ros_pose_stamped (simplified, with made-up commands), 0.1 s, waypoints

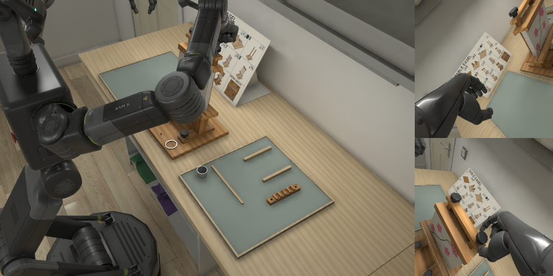R 555 -104 1231, -7 9 -99, 86 52 -1, 19, tips 8 24 124, 22 71 125, 6 44 70, -10 42 62, -22 40 56. L 497 344 1191, 0 0 -100, -87 50 0, 37, tips 15 -21 124, 21 -73 125, 4 -73 125, -12 -73 122, -27 -75 109. Base. Camera -40 -1010 1887, 37 61 -70, 85 -53 0
right_pose: {position: {x: 0.5554, y: -0.1044, z: 1.2308}, orientation: {x: -0.492, y: -0.869, z: -0.021, w: 0.051}}
right_gripper: {position: 0.0186}
right_thumb: {thumb_x: 0.0083, thumb_y: 0.0241, thumb_z: 0.1239}
right_index: {index_x: 0.0224, index_y: 0.0708, index_z: 0.1254}
right_middle: {middle_x: 0.0062, middle_y: 0.0445, middle_z: 0.0699}
right_ring: {ring_x: -0.0103, ring_y: 0.0421, ring_z: 0.0622}
right_little: {little_x: -0.0217, little_y: 0.0402, little_z: 0.0557}
left_pose: {position: {x: 0.4971, y: 0.3441, z: 1.1906}, orientation: {x: -0.499, y: 0.866, z: 0.001, w: 0.001}}
left_gripper: {position: 0.0368}
left_thumb: {thumb_x: 0.0150, thumb_y: -0.0211, thumb_z: 0.1243}
left_index: {index_x: 0.0210, index_y: -0.0729, index_z: 0.1254}
left_middle: {middle_x: 0.0037, middle_y: -0.0728, middle_z: 0.1254}
left_ring: {ring_x: -0.0120, ring_y: -0.0734, ring_z: 0.1218}
left_little: {little_x: -0.0272, little_y: -0.0752, little_z: 0.1095}
base: {forward: 0.0000, left: 0.0000, turn_left: 0.000}

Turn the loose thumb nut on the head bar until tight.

right_pose: {position: {x: 0.5554, y: -0.1042, z: 1.2315}, orientation: {x: -0.489, y: -0.871, z: -0.020, w: 0.050}}
right_gripper: {position: 0.0221}
right_thumb: {thumb_x: 0.0144, thumb_y: 0.0211, thumb_z: 0.1239}
right_index: {index_x: 0.0160, index_y: 0.0719, index_z: 0.1254}
right_middle: {middle_x: 0.0062, middle_y: 0.0439, middle_z: 0.0729}
right_ring: {ring_x: -0.0103, ring_y: 0.0404, ring_z: 0.0657}
right_little: {little_x: -0.0216, little_y: 0.0402, little_z: 0.0575}
left_pose: {position: {x: 0.4970, y: 0.3440, z: 1.1906}, orientation: {x: -0.501, y: 0.865, z: 0.000, w: 0.000}}
left_gripper: {position: 0.0371}
left_thumb: {thumb_x: 0.0149, thumb_y: -0.0212, thumb_z: 0.1243}
left_index: {index_x: 0.0210, index_y: -0.0723, index_z: 0.1254}
left_ring: {ring_x: -0.0119, ring_y: -0.0738, ring_z: 0.1219}
left_little: {little_x: -0.0276, little_y: -0.0750, little_z: 0.1094}
base: {forward: -0.0002, left: 0.0001, turn_left: 0.000}
